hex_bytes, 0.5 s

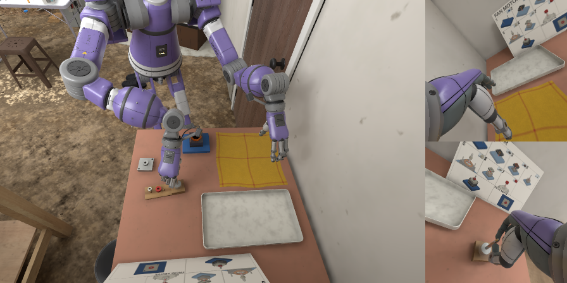R -95 682 342, 0 100 0, -16 0 -99, 5, tips 18 31 107, 18 59 108, 6 43 74, -10 40 66. L 238 603 446, 0 100 0, -27 0 96, 96, tips 15 12 123, 21 -106 124, 4 -106 125, -13 -107 122. Base. Camera 1564, 5 80 60, 100 -6 0

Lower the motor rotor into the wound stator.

803801848800800800FFF7FD8327FC8107B8804800800800800800800800800800800800800000800800800800800800800800800800800800800800800
